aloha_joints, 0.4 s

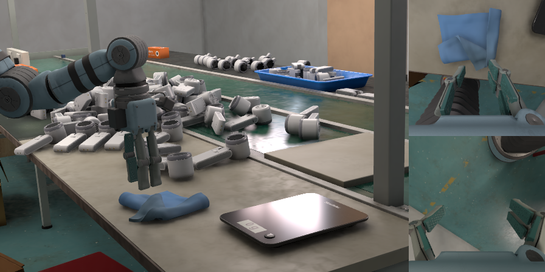R joints 31 24 83 23 -115 -3, 429 -355 863, 0 0 -100, 0 100 0, 120. L joints 31 11 81 11 -111 -128, 450 281 834, 2 0 -100, 81 -59 2, 48. Torso joints 361. Camera 908 -738 1163, -30 93 -23, 95 29 -6
[0.548, 0.197, 1.416, 0.188, -1.942, -2.229, 0.40, 0.547, 0.422, 1.456, 0.397, -2.011, -0.052, 1.00, 0.361]

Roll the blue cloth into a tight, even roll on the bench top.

[0.553, 0.182, 1.414, 0.166, -1.967, -2.220, 0.40, 0.546, 0.424, 1.456, 0.400, -2.010, -0.052, 1.00, 0.361]
